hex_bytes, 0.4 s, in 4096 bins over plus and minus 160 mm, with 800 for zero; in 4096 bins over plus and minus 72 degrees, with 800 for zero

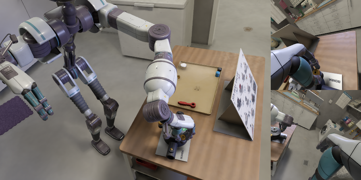R -408 501 490, 0 100 0, 77 0 -64, 119, tips 21 -14 152, 30 130 154, 6 130 155. L 122 874 557, 0 100 1, -95 0 -31, 19, tips 22 -37 153, 33 -77 155, 9 -76 154. Base. Camera 1795, -8 69 72, 99 12 0

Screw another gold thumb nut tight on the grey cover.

8008008008008008000008008008008008008008008008008028088067FD800CAEFCA8017AF7E37F382C7ED8018377F3800800800
